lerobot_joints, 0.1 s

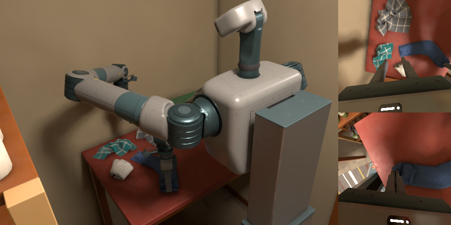R joints 63 -6 -102 105 -114 83 55, 313 173 34, -10 6 -99, 85 -52 -12, 3. L joints 98 26 -110 83 -81 75 -14, 688 159 212, 0 0 -100, -93 -37 0, 49. Torso joints 795. Base. Camera -520 660 980, 73 -46 -50, -56 -82 -7
{"right_j1.pos": 63.3, "right_j2.pos": -5.9, "right_j3.pos": -101.8, "right_j4.pos": 105.0, "right_j5.pos": -114.3, "right_j6.pos": 83.4, "right_j7.pos": 55.1, "right_grip.pos": 3, "left_j1.pos": 98.2, "left_j2.pos": 26.4, "left_j3.pos": -109.9, "left_j4.pos": 83.0, "left_j5.pos": -80.8, "left_j6.pos": 75.0, "left_j7.pos": -14.1, "left_grip.pos": 39, "t1.pos": 794.9, "forward.pos": 0.0, "left.pos": 0.0, "turn_left.pos": 0.0}

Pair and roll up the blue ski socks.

{"right_j1.pos": 62.9, "right_j2.pos": -1.0, "right_j3.pos": -97.6, "right_j4.pos": 104.8, "right_j5.pos": -108.4, "right_j6.pos": 79.3, "right_j7.pos": 48.0, "right_grip.pos": 0, "left_j1.pos": 98.2, "left_j2.pos": 26.4, "left_j3.pos": -109.9, "left_j4.pos": 83.0, "left_j5.pos": -80.8, "left_j6.pos": 75.0, "left_j7.pos": -14.1, "left_grip.pos": 39, "t1.pos": 794.9, "forward.pos": 0.0, "left.pos": 0.0, "turn_left.pos": 0.0}
